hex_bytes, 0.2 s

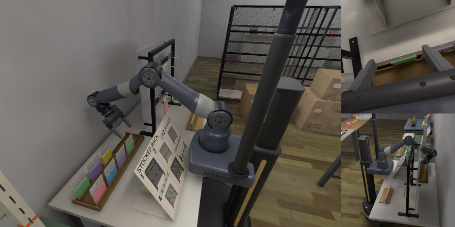R -244 574 728, 60 78 -17, -28 1 -96, 90. Base. Camera 749, 1 53 85, 100 -1 0

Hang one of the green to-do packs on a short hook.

7E180080980E8137E02F2800800800
